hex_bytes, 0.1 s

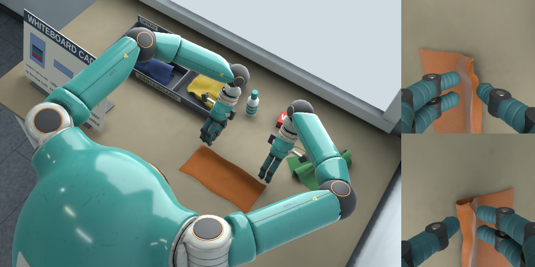R 241 1206 605, -28 88 -39, -53 -48 -70, 16, tips 0 -17 146, 12 16 146, -12 16 147. L 66 1207 734, -29 87 -39, 59 48 64, 16, tips 0 17 145, 12 -16 147, -12 -16 146. Base. Camera 1264, 2 85 53, 100 -3 0

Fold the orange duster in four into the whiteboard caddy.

800800800800800800DF0800800800800800800800800800800800800800800800DE9800800800800800800800800800800800800
